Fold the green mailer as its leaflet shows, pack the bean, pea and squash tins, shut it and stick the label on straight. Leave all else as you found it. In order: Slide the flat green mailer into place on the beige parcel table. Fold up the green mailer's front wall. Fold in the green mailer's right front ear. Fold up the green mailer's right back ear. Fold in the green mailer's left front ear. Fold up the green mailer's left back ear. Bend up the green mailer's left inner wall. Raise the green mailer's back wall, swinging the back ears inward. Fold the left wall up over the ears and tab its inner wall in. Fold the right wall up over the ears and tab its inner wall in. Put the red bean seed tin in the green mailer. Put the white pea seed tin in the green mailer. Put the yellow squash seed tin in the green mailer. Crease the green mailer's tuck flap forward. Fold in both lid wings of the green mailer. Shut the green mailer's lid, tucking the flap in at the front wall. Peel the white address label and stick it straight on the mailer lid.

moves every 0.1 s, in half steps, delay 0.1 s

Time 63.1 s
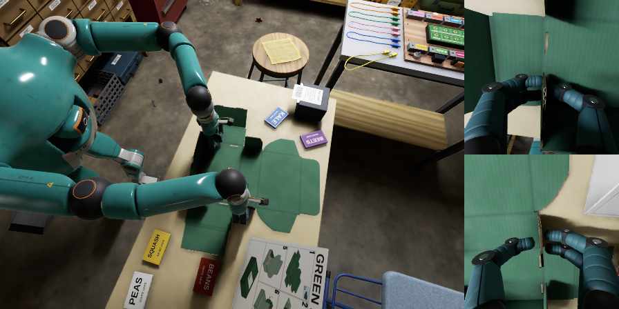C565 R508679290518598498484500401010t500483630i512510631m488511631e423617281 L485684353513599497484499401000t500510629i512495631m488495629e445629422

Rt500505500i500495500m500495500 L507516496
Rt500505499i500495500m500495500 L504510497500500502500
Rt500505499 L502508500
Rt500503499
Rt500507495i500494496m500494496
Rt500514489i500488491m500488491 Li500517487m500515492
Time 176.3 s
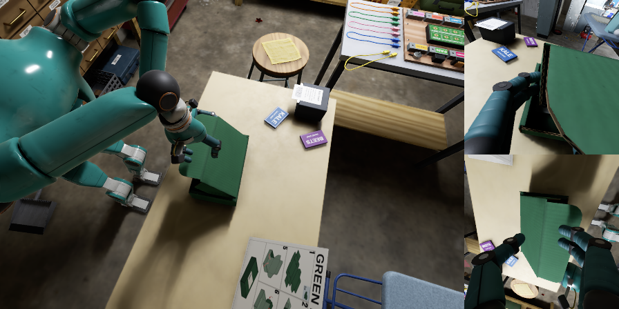C565 R478632317515599496402516513053t500464646i512535647m488534647e407576277 L488660350590541488492488401000t500506645i512493646m488493646e443584410

R502538518507514505500
R495536503
R494530499
R498520498
R500510498
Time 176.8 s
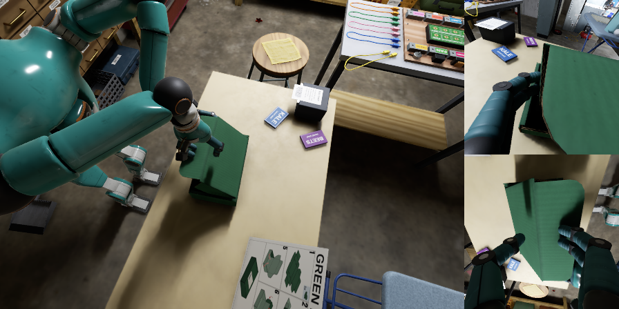C565 R477640320513599498403513520053t500464646i512534647m488534647e409580277 L488661350590541488492488401000t500506645i512493646m488492646e443584410

Ri500501500
hold
Lt500479488m500519491
L500500500502502500500t500490495i500509496m500509496
Ri500502500 L498500502506506499500t500501500i500500501m500500501
L496500503508508498500t500501500i500498500m500498500
L496500503508508498500t500502500i500497500m500497500
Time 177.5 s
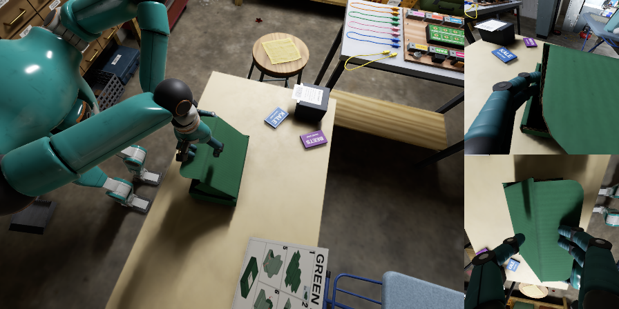C565 R477641320513599498403513520053t500464646i512534646m488534647e409580277 L488661351591540486489491401000t500509645i512492647m488492647e443584411

L496500503510510500500t500503499i500497499m500497499
L495500503510510500500t500509500i500492500m500492500
L487498505508508500500t500514500i500485499m500486499e495488503
L475494507507506503500t500512501i500485500m500486499e490480502
R500502500i500500501 L461488510507506505500i500493500m500493499
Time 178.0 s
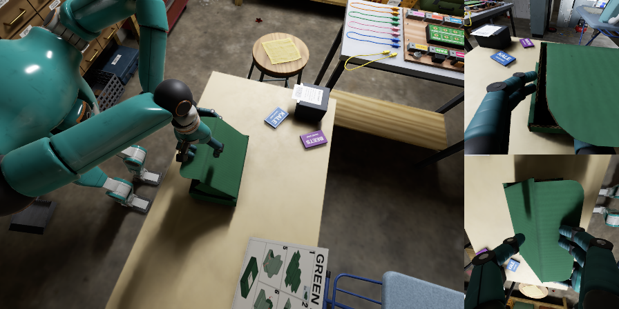C565 R477641320513599498403513520053t500464646i512535646m488535647e409580277 L486660352589541482481499402022t500519645i512480646m488480646e441580412

L449484512508506509500m500499500
Ri500499500 L452484516508506509500i500502501e492484532
L463490520507506507500e498498539
L482494522i500501500
L496498519
